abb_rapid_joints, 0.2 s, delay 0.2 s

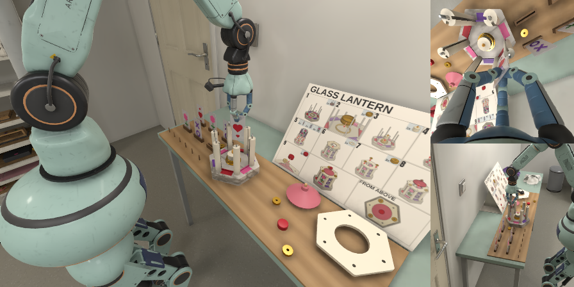R joints 9 21 113 1 39 -41, 424 -68 185, -2 0 -100, 85 52 -2, 0, tips 0 -9 146, 5 4 146, -5 4 146. Torso joints 285. Base. Camera 28 -536 513, 44 69 -58, 81 -58 -7
MoveAbsJ [8.7,21.2,113.2,1.2,39.4,-41.0], vmax, fine, tool0;
g_MoveTo 0.0;
Set_thumb [0.0,-8.9,146.0];
Set_index [5.3,3.9,145.6];
Set_middle [-5.0,4.0,145.5];
Set_torso [285.4];
Set_base [0.0,0.0,0.0];

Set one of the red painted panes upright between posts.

MoveAbsJ [8.6,25.9,114.2,1.4,33.6,-41.1], vmax, fine, tool0;
g_MoveTo 27.7;
Set_thumb [0.0,14.8,130.6];
Set_index [-22.4,-12.9,121.0];
Set_middle [22.3,-12.9,121.2];
